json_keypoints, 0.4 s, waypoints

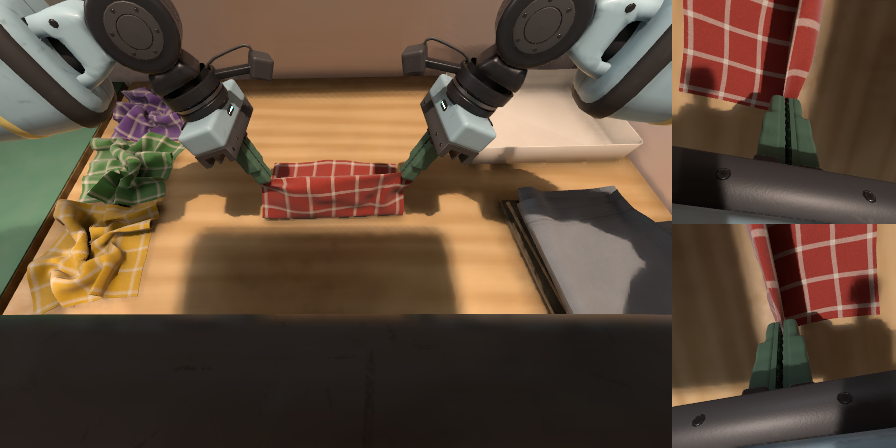R 467 -118 902, -10 36 -93, 99 1 -10, 2. L 464 118 896, -11 -34 -93, -99 1 12, 2. Base. Head 0 62. Camera 201 0 1217, 47 0 -88, 0 -100 0
{"right": {"points": [479.3, -160.7, 1012.9, 456.1, -118.0, 902.7, 478.2, -117.7, 900.4]}, "left": {"points": [477.4, 158.4, 1008.2, 452.8, 117.7, 897.5, 474.5, 117.5, 894.9]}, "base": [0.0, 0.0, 0.000], "head": [-0.001, 1.080]}

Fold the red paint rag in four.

{"right": {"points": [524.2, -161.3, 987.4, 498.5, -118.6, 877.7, 519.6, -118.5, 874.8]}, "left": {"points": [520.6, 158.0, 981.5, 494.1, 117.8, 871.1, 514.8, 117.6, 868.2]}, "base": [-0.2, 0.2, 0.000]}
